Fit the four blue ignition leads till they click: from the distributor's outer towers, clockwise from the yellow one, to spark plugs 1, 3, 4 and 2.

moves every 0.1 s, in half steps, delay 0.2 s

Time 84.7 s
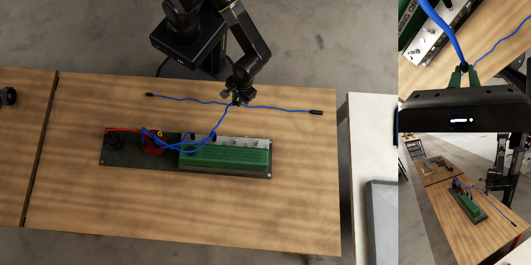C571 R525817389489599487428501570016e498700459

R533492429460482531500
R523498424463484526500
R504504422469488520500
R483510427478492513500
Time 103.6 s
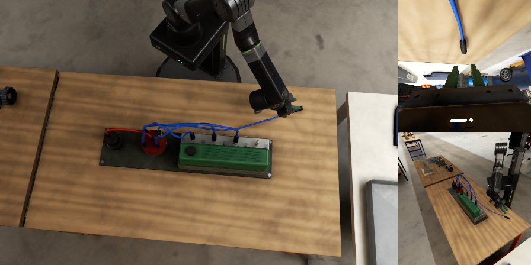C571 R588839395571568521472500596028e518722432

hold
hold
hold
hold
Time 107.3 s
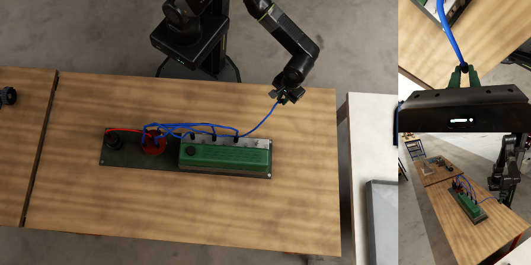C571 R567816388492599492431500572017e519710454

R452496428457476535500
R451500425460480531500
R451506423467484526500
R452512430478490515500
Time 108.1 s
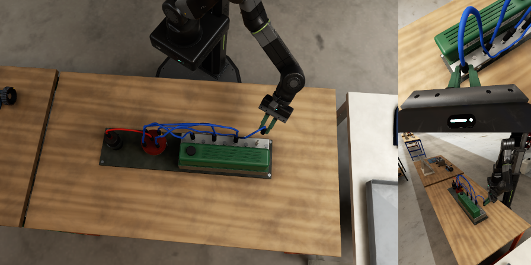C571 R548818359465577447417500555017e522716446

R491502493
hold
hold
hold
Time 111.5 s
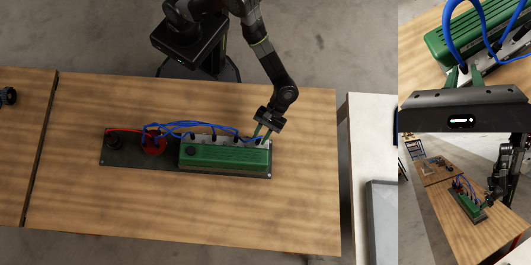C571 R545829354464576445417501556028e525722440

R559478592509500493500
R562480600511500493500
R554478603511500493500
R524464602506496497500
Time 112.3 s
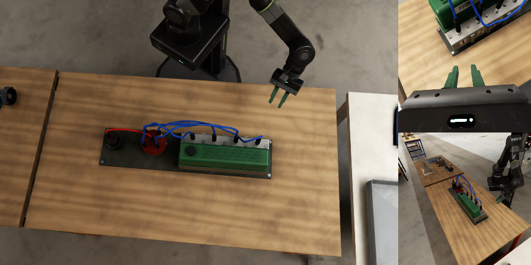C571 R561817390470581450415501553028e524710462

R409438553491490507500
R411438554491490507500
R413442550491490507500
R428452542491492505500
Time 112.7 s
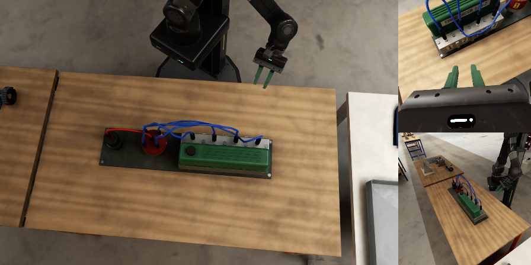C571 R544804403471577443411501546028e504699475

R446464532494496503500
R470480516
R487494504500500502500
hold
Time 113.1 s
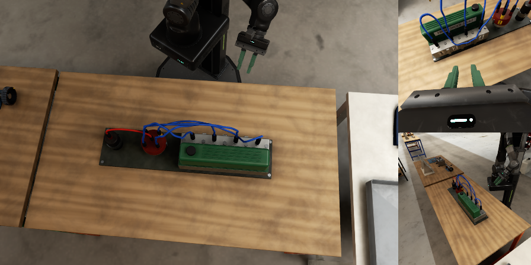C571 R529794413472572437409501541028e485693485

hold
hold
hold
hold
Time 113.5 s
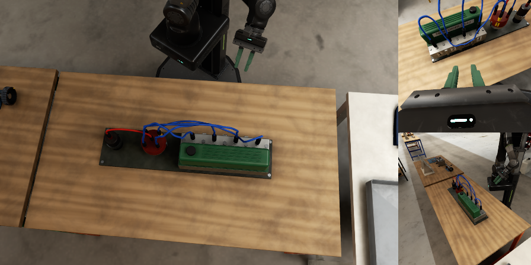C571 R528793413472572437409500541028e484693485

hold
hold
hold
hold
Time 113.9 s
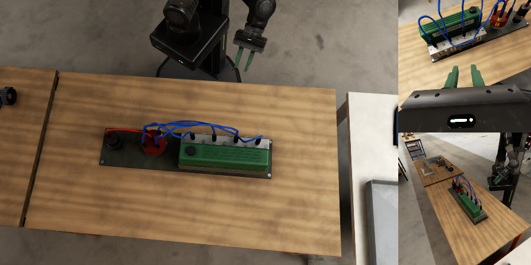C571 R528793413472572437409500541028e484693485

hold
hold
hold
hold
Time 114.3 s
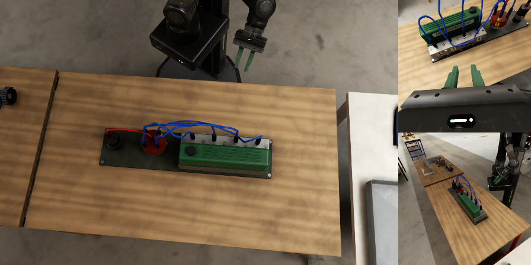C571 R528793413472572437409500541028e484693485

done
